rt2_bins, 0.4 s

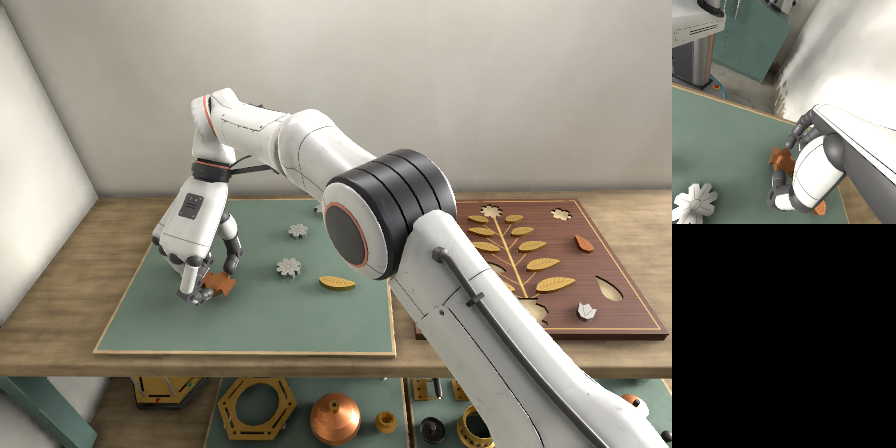R 407 554 39, 0 -1 -100, -98 20 -1, 27, tips 23 32 156, 24 97 156, 9 64 89, -14 60 80, -31 59 72. Base. Camera -35 213 605, 74 19 -65, 22 -97 -4

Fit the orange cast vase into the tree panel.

0 170 102 133 128 127 27 232 128 128 128 128 128 128 128 128 128 128 128 128 128 128 128 128 128 128
